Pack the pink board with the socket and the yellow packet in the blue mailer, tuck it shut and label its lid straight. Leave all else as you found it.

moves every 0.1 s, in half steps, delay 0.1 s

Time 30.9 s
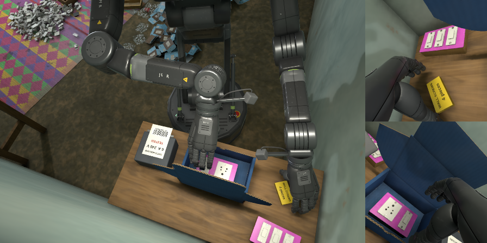C564 R493677304498600493477493403086t516497625i521597626m504597625r488597621l473596607e425631360 L552709277500600500482500598096t515512623i521395624m503394625r488393622l472396602e559666379

R453422568494498502500e441470504
R450426570492498503500e442468506
R450434573494498502500
R448442574491498502500
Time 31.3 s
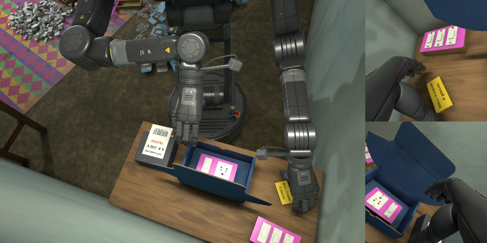C564 R484662317497599488478488403085t516497625i521597626m504597625r488597621l473594607e413625361 L552709277500600500482500598096t515512623i521395624m503394625r488393622l472396602e559666379

R451452572491498502500e450472513
R458472561492498503500e457462510
R468490547492500503500e468462507
R482502526e485480504
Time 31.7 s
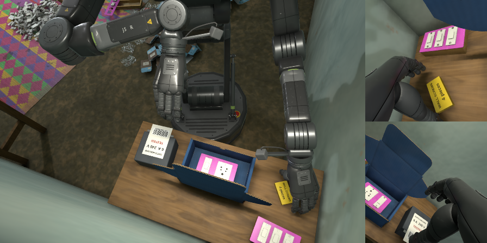C564 R474652330496598481480481404085t516497625i521597626m504597625r488597621l473594607e402619363 L552708277500600500482500598096t515512623i521395624m503394625r488393622l472396602e559666379

hold
hold
hold
hold
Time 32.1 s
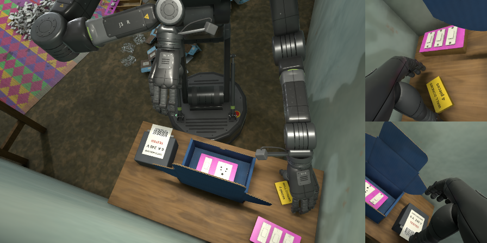C564 R472653333496598479480479404085t516497625i521597626m504597625r488597621l473594607e400617364 L552709277500600500482500598096t515512623i521395624m503394625r488393622l472396602e559666379

L500514503t500496501i500510501m501505500r500505500l500503502
L500532503
L497542502t500495501i500508501m500505500r500505500l500503502
L497536502t500493500i500507500m500505500r500505500l500504502
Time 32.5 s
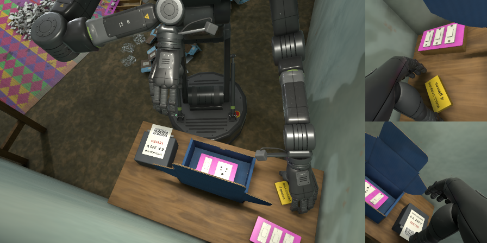C564 R472653333496598480480479404085t516497625i521597626m504597625r488597621l473594607e400617364 L552712277500600500482500598094t515509624i521403625m504398625r488397622l472398603e559666379

L498522501t500494500i500507500m500505500r500505500
L500508503t500495500i500506500m500505500r500505500l500503501
Lt500494500i500507500m500505500r500505500
Lt500494500i500506500m500505500r500505500l500499500
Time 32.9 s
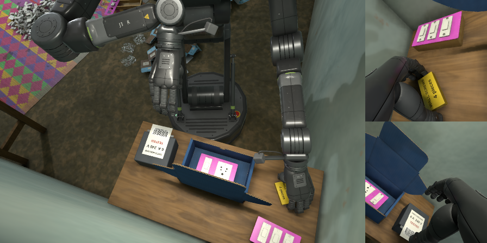C564 R472653333496598480480479404085t516497625i521597626m504597625r488597621l473594607e400617364 L552717277500600500482500598080t515502624i521411625m504403625r488403622l472402606e558666379

Lt500494500i501506500m500505500r500505500l500504502
Lt500499500i501501500m500505500r500505500l501509504
Lm500505500r500505500l501501501
Lm500505500r500505500l500502501
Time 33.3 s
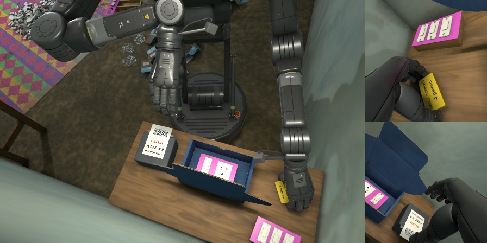C564 R472653333496598480480479404085t516497625i521597626m504597625r488597621l473594607e400617364 L552717277500600500482500598070t515497624i521415625m504410625r488410622l472406608e558666379

Lm500505500r500505500l500505501
Lm500505500r500505500
Lm500505500r500505500l500505501
Lt500494500i499503500m499500500r500504500l500506500
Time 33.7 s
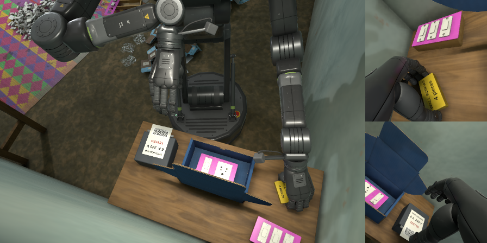C564 R472653333496598480480479404085t516497625i521597626m504597625r488597621l473594607e400617364 L552717277500600500482500598068t515498624i521415625m504415625r488416622l473412609e558666379

Lt500488501i499505501m500500499
Lt500484500i500507500m500502499
Li500508500m500504500
L500496503i500509499m500505500r500501500l500501500
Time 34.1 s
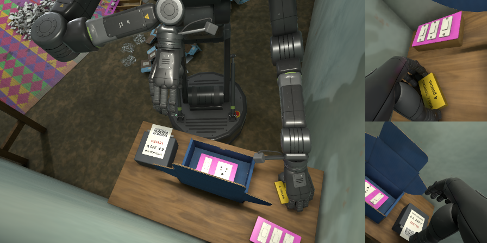C564 R472653333496598480480479404085t516497625i521597626m504597625r488597621l473594607e400617364 L552717277500600500482500598065t515495624i521415626m504414625r488420622l473418609e558666379

L500486503
L500474503
L492452509500508500500
L482436516500516500500
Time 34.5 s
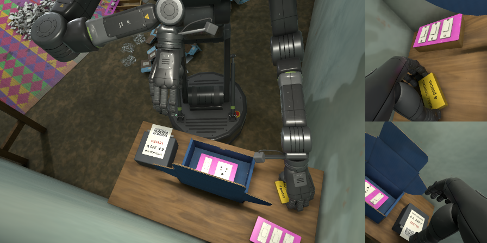C564 R472653333496598480480479404085t516497625i521597626m504597625r488597621l473594607e400617364 L552715277500600500482500598065t515495624i521416625m504415625r488421622l473419609e558666379

L463424528500526500500
L445422536500532500500
L426426541502534499500
L414436539502534499500
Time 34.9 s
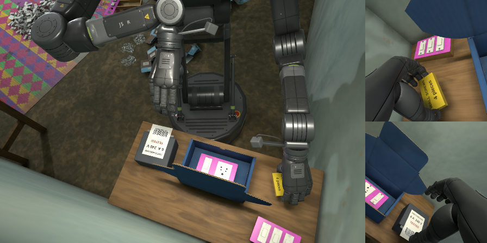C564 R472653333496598480480479404085t516497625i521597626m504597625r488597621l473594607e400617364 L544699283500600500501500600065t515495624i521416625m504415625r488421622l472419609e561668382

L405448537501532502500
L401460535501532502500e498492491
L397472533500532500500e496490488
R500498503 L398482531500530500500e495488484
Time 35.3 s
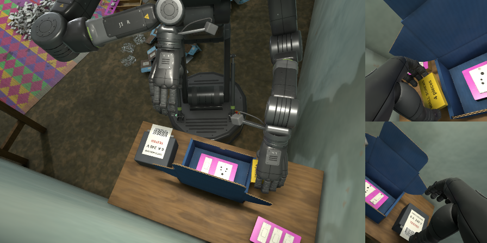C564 R472653333496598480480479404085t516497625i521597626m504597625r488597621l473594607e400617364 L527691289500600500521500598065t515495624i521416625m504415625r488421622l472419609e559668381

L394496529501528502500e490488483
L402506526501526502500e497482480
L423514521501522502500e494486485
L448512514500516500500e496490488
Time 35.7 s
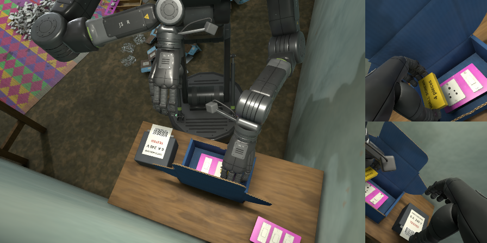C564 R472653333496598480480479404085t516497625i521597626m504597625r488597621l473594607e400617364 L504690295500600500542499591065t515495624i521416625m504415625r488421622l473419609e558664377

L472506509e498494494
L490500503498502501500
hold
hold
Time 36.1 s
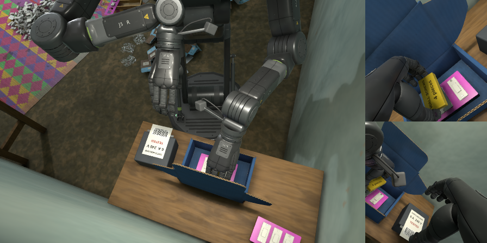C564 R472653333496598480480479404085t516497625i521597626m504597625r488597621l473594607e400617364 L499691296500600500546500589065t515495624i521416625m504415625r488421622l472419609e557664376

hold
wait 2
L502498503
hold
hold
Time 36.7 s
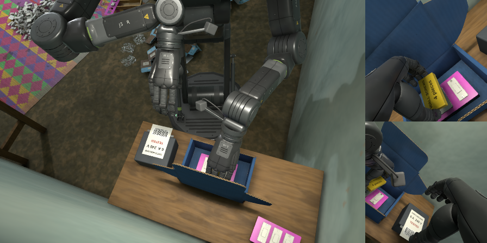C564 R472653333496598480480479404085t516497625i521597626m504597625r488597621l473594607e400617364 L499692296500600500546500589065t515495624i521416625m504415625r488421622l472419609e557664376

L501498502
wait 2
L501518502
L500540503
L500558503
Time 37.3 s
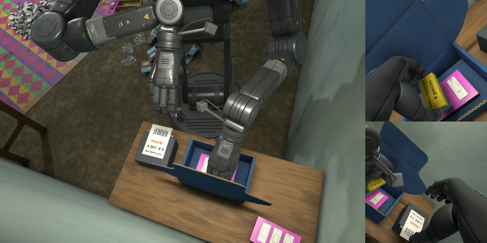C564 R472653333496598480480479404085t516497625i521597626m504597625r488597621l473594607e400617364 L500694296500600500546500589065t515495624i521416625m504415625r488421622l472419609e558664377

L500558503
L501550502
L501536502
L500518503
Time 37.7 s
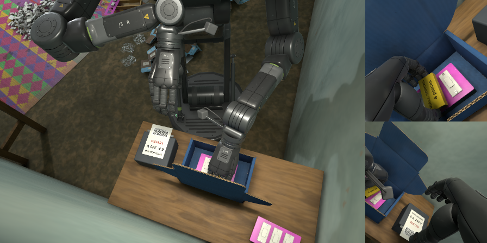C564 R472653333496598480480479404085t516497625i521597626m504597625r488597621l473594607e400617364 L500705296500600500546500589065t515495624i521416625m504415625r488421622l472419609e557667380

L500506503
hold
hold
R508492484498498501500t499504500i500496500m500494500r500494500l499493502 Lt500494500i500504500m500502500
R514486462t499509500i500490500m500489500r500488500l499488502 L501494502t500499500i500501500m500501500
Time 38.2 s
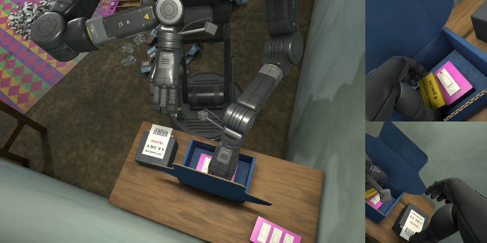C564 R472653333496598480480479404085t516497625i521597626m504597625r488597621l473594607e400617364 L499707296500600500546500589065t515495624i521416625m504415625r488421622l472419609e556668380

R525476436497500502500t500510500i500490500m500488500r500487500l500487501 L501492502t500501500i500499500m500499500r500499500l500499500
R529470423494502502500t500509499i500490499m500488500r500487500l500492499 L501490502t500501500i500498500m500498500r500498500l500498500
R533466415492500503500t500509500i500490500m500488500r500488500l500498499e544472482 L500474500t500501500i500498500m500497500r500497500l500497500
R534464412492500503500t500509500i500489500m500489500r500495500l500496500e542472483 L503452500501500502500t500502500i500497500m500497500r500496500l500496500
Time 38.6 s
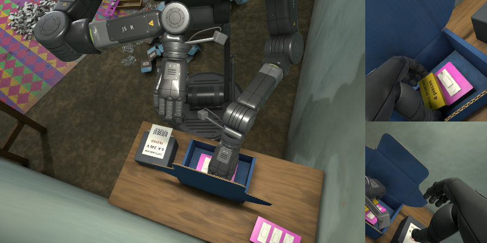C564 R477648320494597477480477405059t515509625i521584625m504582625r488581621l473579609e405614362 L500706296500600500546500589069t515498624i521414625m504413625r488419622l472418609e556668380

R534460409492500503500t500511500i500495500m500495500r500495500e550472483 L514432502503496508500t500505500i500493500m500494500r500490500l500492499
R534464412494500502500i500494500m500497500r500497500e551474484 L531428502507492512500t500502500r500489500l500490498
R535466411492500503500t500503500 L552436496510486520500
R534470409492500503500t500501500i500498500m500498500 L567450489512482526500r500496500
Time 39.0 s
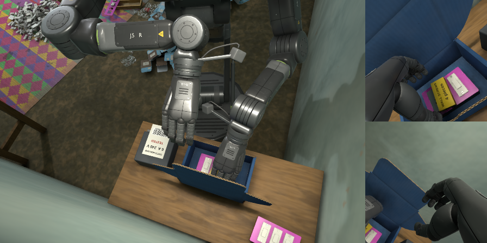C564 R485641299491596473481472406039t515520625i521574626m504574625r488574621l473575609e418607358 L505692295492600504541500591079t515501624i521407625m504407625r488408622l472406607e561665378

R533482410491500504500t500507498i500496499m500497499 L577470482513480530500t500499500
R531494414491500504500t500501500i500499500m500499500 L579482475513480530500
R525508436492500503500m500501500 L570496473513482528500
R515516456494500502500 L557506472511482524500
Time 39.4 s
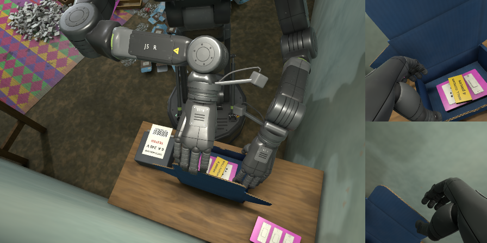C564 R491639283489595469482468407034t515523624i521572625m504572625r488574621l473575609e427606356 L518688292473596509530499595078t515500624i521407625m504407625r488406622l472406607e567664380

R506512481i500501500 L537510480509486518500
R499504496496500501500 L522510486506490515500
L510504493503494508500
hold
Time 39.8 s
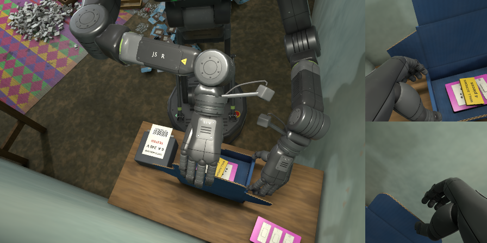C564 R493641279488594467482465408037t515521625i521573626m504573625r488574621l473575609e432608356 L525690287459590512522497598078t515500624i521407625m504407625r488406622l472406607e569663379

hold
hold
R498498501
hold
L495496504
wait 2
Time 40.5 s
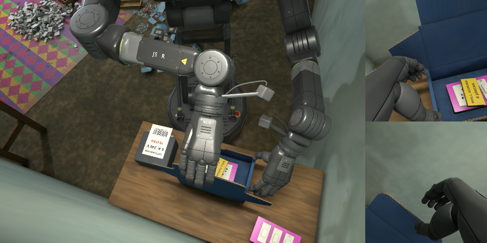C564 R493641279488594467482465408037t515521625i521573626m504573625r488574621l473575609e432608356 L525690287459591512521497598078t515500624i521407625m504407625r488406622l472406607e569663379

hold
R497514502t500504500i500497500m500497500r500498500l500498500 L498498501t500496500i500504500m500503500r500502500l500508502
R497532502t500506500i500495500m500495500r500496500l500496500e504514499 Lt500490500i500509500m500508500r500508500l500513502
R497546502i500495500m500495500r500496500l500496500e504516499 Lt500487500i500513500m500512500r500512500l500516501
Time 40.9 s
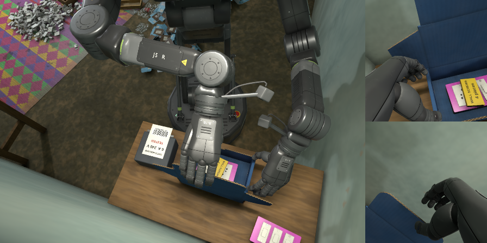C564 R493643279488594467482465408034t515523625i521571626m504572625r488573621l473574609e432608356 L525690287459591512521497598074t515498624i521409625m504409625r488408622l472411609e568663379

R498546501t500505500i500494500m500495500r500496500l500495500 Lt500487500i500513500m500512500r500512500l500512500
R498546504t500505500i500494500m500495500r500496500l500495500 Lt500489500i500512500m500512500r500512500l500504500
R498536504t500505500i500494500m500495500r500496500l500495500 Lt500490500i500505500m500511500r500511500l500504500
R497520502t500505500i500494500m500495500r500496500l500495500 Lt500498500i500505500m500505500r500505500
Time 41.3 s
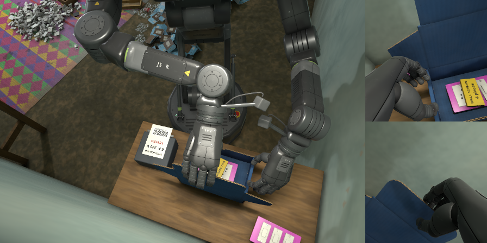C564 R493653279488594467482465408020t515529625i521564626m504565625r488567621l473568609e432612356 L525690287459591512521497598043t515482624i521425625m504424626r488423622l472424609e568663379

Rt500505500i500494500m500495500r500496500l500495500 Lt500498500i500504500m500503500r500504500
Rt500505500i500494500m500495500r500496500l500495500 Lt501500500i500501500
Rt500505500i500494500m500495500r500496500l500495500 L500500503t501494499i500502499m500503499
Rt500505500i500494500m500495500r500496500l500495500 L498510501t500501500i499500500m500501500
